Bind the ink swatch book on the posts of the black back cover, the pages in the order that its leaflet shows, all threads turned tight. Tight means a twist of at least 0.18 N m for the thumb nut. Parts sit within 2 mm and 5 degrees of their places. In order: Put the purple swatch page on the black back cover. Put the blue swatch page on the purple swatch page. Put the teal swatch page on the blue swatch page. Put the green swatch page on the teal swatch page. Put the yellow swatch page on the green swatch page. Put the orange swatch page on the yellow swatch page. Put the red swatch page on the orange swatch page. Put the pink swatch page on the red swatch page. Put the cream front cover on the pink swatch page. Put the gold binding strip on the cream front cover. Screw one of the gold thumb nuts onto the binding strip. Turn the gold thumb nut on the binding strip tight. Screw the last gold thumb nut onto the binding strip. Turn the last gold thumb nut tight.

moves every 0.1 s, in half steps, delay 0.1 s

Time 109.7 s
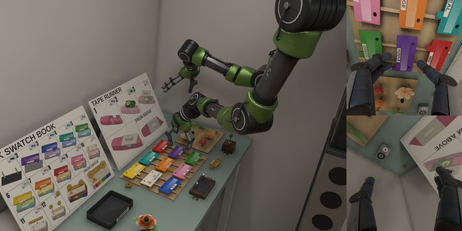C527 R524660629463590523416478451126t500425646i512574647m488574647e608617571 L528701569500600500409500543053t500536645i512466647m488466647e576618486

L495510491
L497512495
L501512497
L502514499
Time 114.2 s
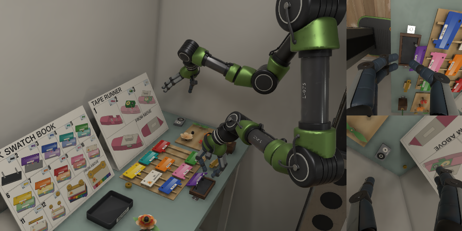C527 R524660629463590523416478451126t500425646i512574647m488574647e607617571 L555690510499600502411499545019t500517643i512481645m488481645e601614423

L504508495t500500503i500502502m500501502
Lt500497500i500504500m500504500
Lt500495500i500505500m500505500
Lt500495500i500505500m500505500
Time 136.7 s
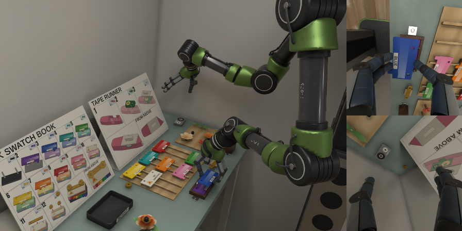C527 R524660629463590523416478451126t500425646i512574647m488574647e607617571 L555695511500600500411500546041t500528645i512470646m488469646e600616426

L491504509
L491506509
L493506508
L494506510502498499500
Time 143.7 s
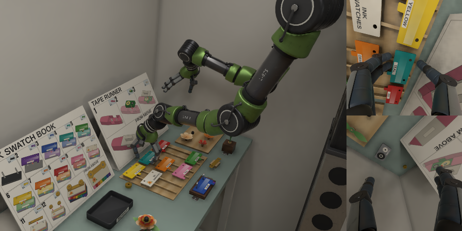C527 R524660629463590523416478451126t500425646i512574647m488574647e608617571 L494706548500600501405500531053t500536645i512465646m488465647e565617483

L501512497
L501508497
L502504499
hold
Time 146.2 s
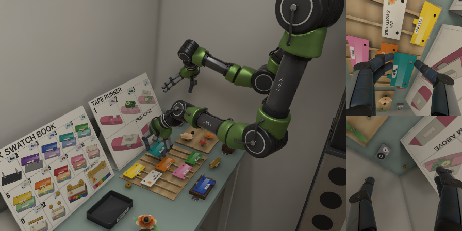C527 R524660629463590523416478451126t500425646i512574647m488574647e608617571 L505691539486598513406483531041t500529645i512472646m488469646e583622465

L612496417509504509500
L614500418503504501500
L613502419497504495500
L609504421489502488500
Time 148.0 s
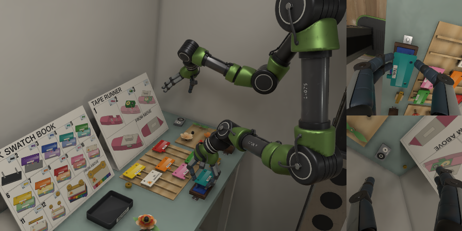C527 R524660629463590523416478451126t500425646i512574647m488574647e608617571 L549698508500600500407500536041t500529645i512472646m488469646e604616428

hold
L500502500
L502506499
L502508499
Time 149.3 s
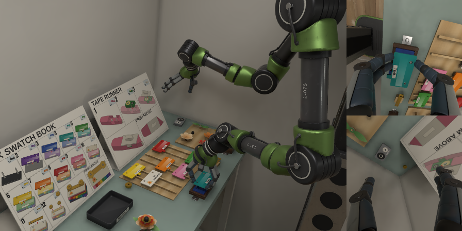C527 R524660629463590523416478451126t500425646i512574647m488574647e608617571 L549700508500600500407500537041t500529645i512472646m488469646e603617429

L502508499
L502514499
L502522499
L502522499
L503518501
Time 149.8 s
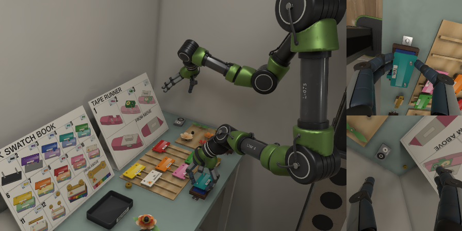C527 R524660629463590523416478451126t500425646i512574647m488574647e608617571 L549702508500600500407500537041t500529645i512472646m488469646e603617430

Lt500492498i500507499m500507499
L501504502t500497500i500502500m500502500
Lt500501500i500499500m500499500
Lt500502500i500498500m500498500
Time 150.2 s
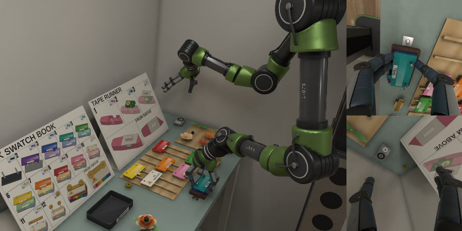C527 R524660629463590523416478451126t500425646i512574647m488574647e608617571 L549705508500600500407500537042t500529645i512471646m488469646e603617431

Lt500503500i500497500m500497500
Lt500503500i500497500m500497500
Lt500503500i500497500
Lt500503500i500497500m500499500
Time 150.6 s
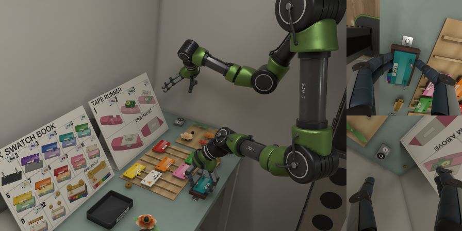C527 R524660629463590523416478451126t500425646i512574647m488574647e608617571 L549705508500600500407500537048t500533645i512468646m488466646e603617431

L502498499
L502486499
L502470499
L502448499
L501436506503500501500
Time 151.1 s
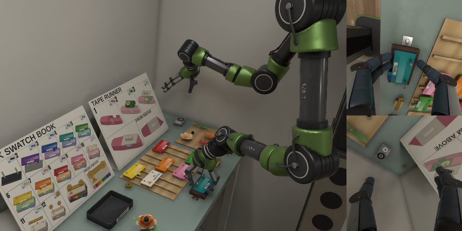C527 R524660629463590523416478451126t500425646i512574647m488574647e608617571 L549703508500600500407500537053t500535645i512466646m488465646e603617430

L499442523504500503500
L497458548507498505500
L492476580510496506500
L490488604513496507500
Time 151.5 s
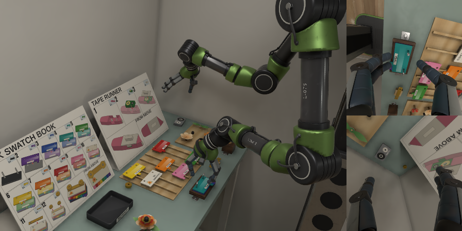C527 R524660629463590523416478451126t500425646i512574647m488574647e608617571 L548695510499600501407499537053t500535645i512466646m488465646e602617429

L486494622510496506500
L485498630505494502500
L485498632499494498500
L486500627493494495500
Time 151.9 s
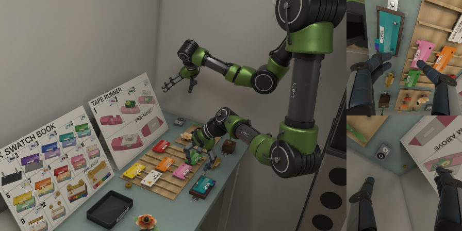C527 R524660629463590523416479451126t500425646i512574647m488574647e607617571 L546693527496600507406493534053t500535645i512466646m488465646e594621441

L486502611490496494500
L491510590490498494500
L494524558493498495500
L497540531
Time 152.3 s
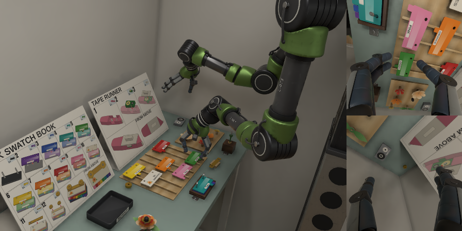C527 R524660629463590523416478451126t500425646i512574647m488574647e608617571 L543693549498600502405498531053t500535645i512466646m488465646e587623461

L499538510
L501530502
L502516499500500500500
L501510497
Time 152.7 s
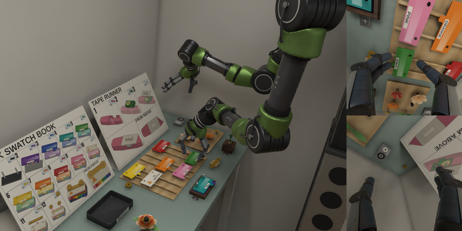C527 R524660629463590523416478451126t500425646i512574647m488574647e608617571 L542699553500600500405500531053t500535645i512466646m488465646e585622468

hold
hold
hold
hold
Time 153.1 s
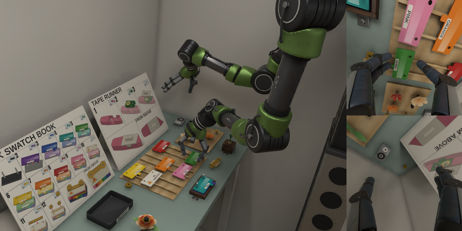C527 R524660629463590523416478451126t500425646i512574647m488574647e608617571 L542701553500600500405500531053t500535645i512466646m488465646e585622468

L502502499
L499506498
L499510498
L499514498
L499514498
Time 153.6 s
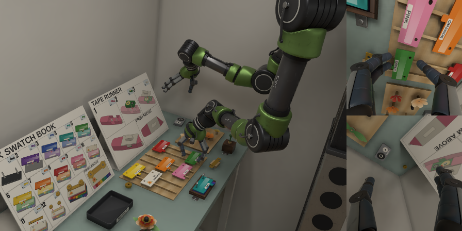C527 R524660629463590523416478451126t500425646i512574647m488574647e608617571 L542702553500600500405500531053t500535645i512466646m488465646e585622469

L500514500
L502514499
L502514499
L502512499
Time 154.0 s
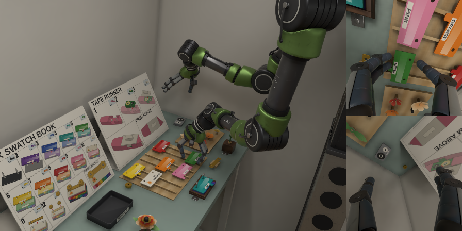C527 R524660629463590523416478451126t500425646i512574647m488574647e608617571 L542705553500600500405500531053t500535645i512466646m488465646e584622470

L501514497
L501514497
L502512499
L502508499
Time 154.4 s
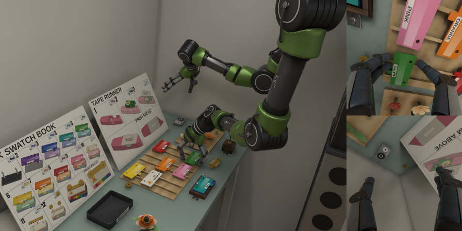C527 R524660629463590523416478451126t500425646i512574647m488574647e608617571 L542707553500600500405500531053t500535645i512466646m488465646e584622470

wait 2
Lt500498500i500502500m500502500
Lt500495500i500505500m500505500
hold
Lt500495500i500505500m500505500
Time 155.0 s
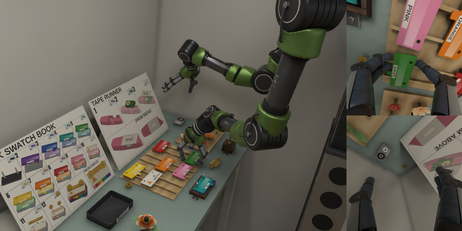C527 R524660629463590523416478451126t500425646i512574647m488574647e608617571 L542708553500600500405500531050t500534645i512467646m488466646e584622471

Lt500495500i500505500m500505500
Lt500500501i500505500m500500501
Lt500499500i500500501m500501500
L501502497t500495498i500502499m500504499
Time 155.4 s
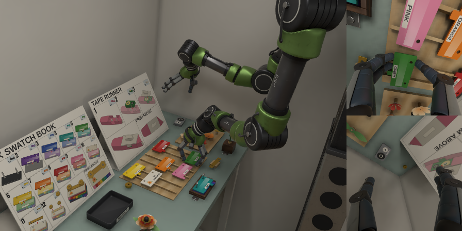C527 R524660629463590523416478451126t500425646i512574647m488574647e608617571 L542708554500600500405500531044t500531646i512471647m488468647e584622471

Lt500490497i500505498m500507498
Lt500488497i500507498m500509498
Li500508499
L501490497t500490498
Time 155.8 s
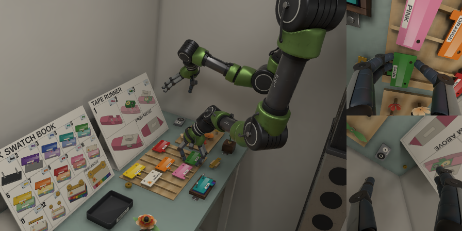C527 R524660629463590523416478451126t500425646i512574647m488574647e608617571 L542708554500600500405500531042t500529645i512471646m488469646e584622471

L501474497
L502448495501500502500i500509498
L503424489503500501500
L506422467506502503500
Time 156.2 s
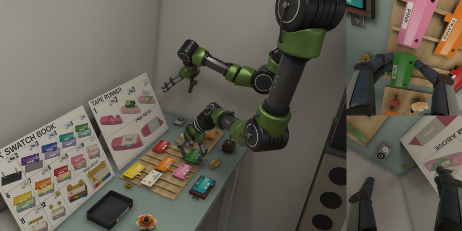C527 R524660629463590523416478451126t500425646i512574647m488574647e608617571 L542703553500600500405500531041t500529645i512471647m488469646e584622469

L510438437510502506500
L515462404511504508500
L518480380510506506500
L519492366505506504500
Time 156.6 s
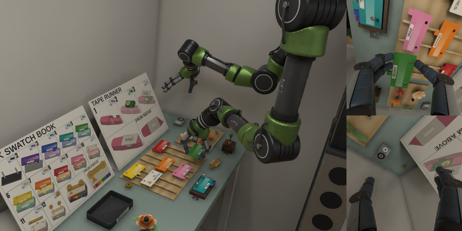C527 R524660629463590523416478451126t500425646i512574647m488574647e608617571 L543693543497600506405495532041t500529645i512471646m488469646e589623456

L519496361501506502500
L520496367495506498500
L517498376491506496500
L516504397488504495500
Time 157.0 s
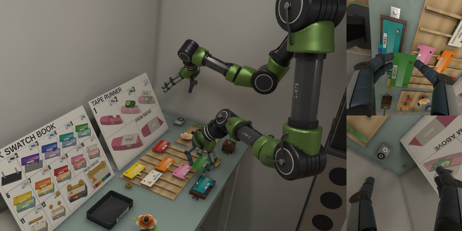C527 R524660629463590523416478451126t500425646i512574647m488574647e608617571 L546692523496600507406494535041t500529645i512471646m488469646e597619436

L512516420488502495500
L509524451
L506532474495500496500
L502524492
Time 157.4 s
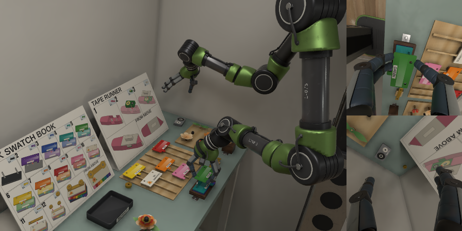C527 R524660629463590523416478451126t500425646i512574647m488574647e607617571 L549695508499600500407499537041t500529645i512471646m488469646e604616428

L502514499
hold
L502500499
hold
hold
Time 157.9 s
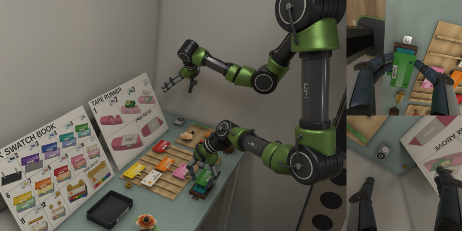C527 R524660629463590523416478451126t500425646i512574647m488574647e607617571 L549698507500600500407500537041t500529645i512471646m488469646e604616428

hold
L501500502499502503500
hold
L502502503
L501504502
L502508499
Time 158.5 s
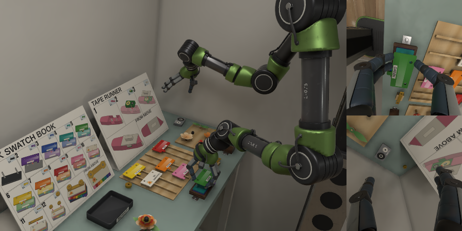C527 R524660629463590523416478451126t500425646i512574647m488574647e608617571 L549698508499600500407500538041t500529645i512471646m488469646e604616428

L502510499
L502510499
L502510499
L502508499
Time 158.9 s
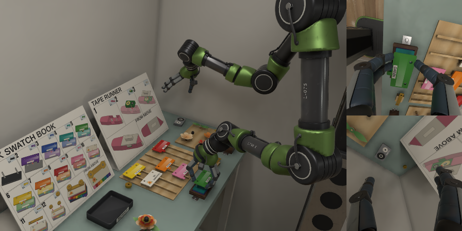C527 R524660629463590523416478451126t500425646i512574647m488574647e608617571 L549699508499600500407500538041t500529645i512471646m488469646e603616429

L502506499
hold
hold
hold
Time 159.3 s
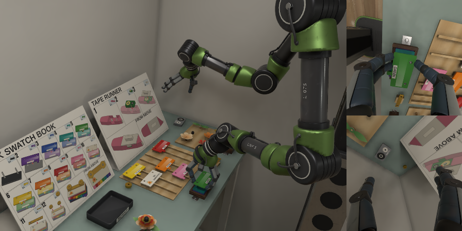C527 R524660629463590523416478451126t500425646i512574647m488574647e608617571 L549700508499600500407500538041t500529645i512471646m488469646e603616429

L502506499
L502512499
L502518499
L502520499
L502516499
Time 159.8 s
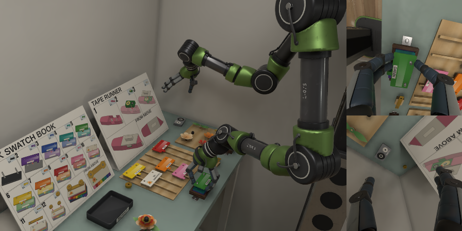C527 R524660629463590523416478451126t500425646i512574647m488574647e608617571 L549702508499600499407500538041t500529645i512471646m488469646e603617430

L502510499t500493499i500507498m500507499
Lt500498500i500502500m500502500
Lt500501500i500499500m500499500
Lt500502500i500497500m500498500
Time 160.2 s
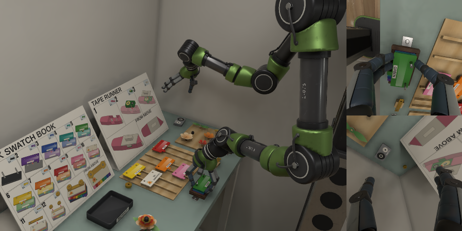C527 R524660629463590523416478451126t500425646i512574647m488574647e608617571 L549704508499600500407500538042t500530645i512471646m488469646e603617430

Lt500503500i500496500m500497500
Lt500503500m500496500
Lt500503500i500497500m500498500
hold
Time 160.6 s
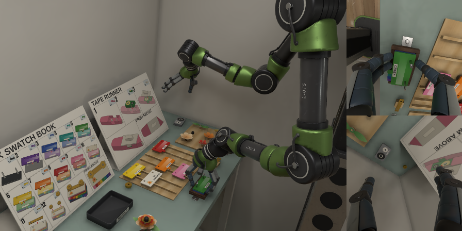C527 R524660629463590523416478451126t500425646i512574647m488574647e608617571 L549704508499600500407500538049t500533645i512468647m488466646e603617430

L502498499t500502500i500498500
L502486499
L500470500
L498446501
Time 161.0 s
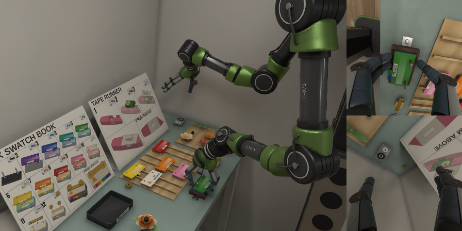C527 R524660629463590523416478451126t500425646i512574647m488574647e608617571 L549704508499600500407500538052t500535645i512466646m488465646e603617430

L495430503504500503500
L477436508508500507500
L454454516514498513500
L427474529520498519500
